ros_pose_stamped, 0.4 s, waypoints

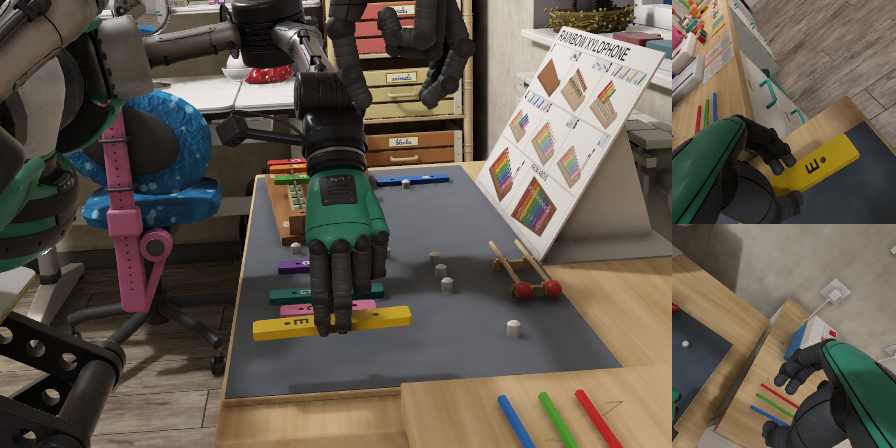R 505 -262 299, 0 0 -100, 100 0 0, 36, tips 15 21 124, 24 73 125, 6 72 125, -10 40 66, -21 39 60. L 448 -149 69, 0 -1 -100, -2 100 -1, 23, tips 15 -28 124, 24 -66 125, 6 -66 125, -10 -41 57, -21 -40 52. Camera 434 -939 403, 3 96 -29, 100 -4 -5
right_pose: {position: {x: 0.5049, y: -0.2619, z: 0.2987}, orientation: {x: -0.707, y: -0.707, z: 0.000, w: 0.001}}
right_gripper: {position: 0.0362}
right_thumb: {thumb_x: 0.0152, thumb_y: 0.0212, thumb_z: 0.1241}
right_index: {index_x: 0.0237, index_y: 0.0726, index_z: 0.1251}
right_middle: {middle_x: 0.0060, middle_y: 0.0721, middle_z: 0.1249}
right_ring: {ring_x: -0.0099, ring_y: 0.0399, ring_z: 0.0664}
right_little: {little_x: -0.0214, little_y: 0.0395, little_z: 0.0596}
left_pose: {position: {x: 0.4476, y: -0.1487, z: 0.0691}, orientation: {x: 0.012, y: -1.000, z: 0.004, w: 0.001}}
left_gripper: {position: 0.0234}
left_thumb: {thumb_x: 0.0152, thumb_y: -0.0275, thumb_z: 0.1239}
left_index: {index_x: 0.0239, index_y: -0.0659, index_z: 0.1253}
left_middle: {middle_x: 0.0060, middle_y: -0.0659, middle_z: 0.1247}
left_ring: {ring_x: -0.0101, ring_y: -0.0412, ring_z: 0.0572}
left_little: {little_x: -0.0213, little_y: -0.0398, little_z: 0.0520}

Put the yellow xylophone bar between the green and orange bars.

right_pose: {position: {x: 0.5049, y: -0.2609, z: 0.2987}, orientation: {x: -0.707, y: -0.707, z: 0.000, w: 0.000}}
right_thumb: {thumb_x: 0.0152, thumb_y: 0.0217, thumb_z: 0.1243}
right_index: {index_x: 0.0236, index_y: 0.0719, index_z: 0.1252}
right_middle: {middle_x: 0.0060, middle_y: 0.0718, middle_z: 0.1251}
right_ring: {ring_x: -0.0100, ring_y: 0.0400, ring_z: 0.0660}
right_little: {little_x: -0.0210, little_y: 0.0397, little_z: 0.0597}
left_pose: {position: {x: 0.4483, y: -0.0419, z: 0.1001}, orientation: {x: 0.011, y: -1.000, z: 0.003, w: 0.003}}
left_gripper: {position: 0.0087}
left_thumb: {thumb_x: 0.0163, thumb_y: -0.0412, thumb_z: 0.1201}
left_index: {index_x: 0.0233, index_y: -0.0591, index_z: 0.1230}
left_middle: {middle_x: 0.0057, middle_y: -0.0601, middle_z: 0.1226}
left_ring: {ring_x: -0.0099, ring_y: -0.0428, ring_z: 0.0556}
left_little: {little_x: -0.0214, little_y: -0.0410, little_z: 0.0508}
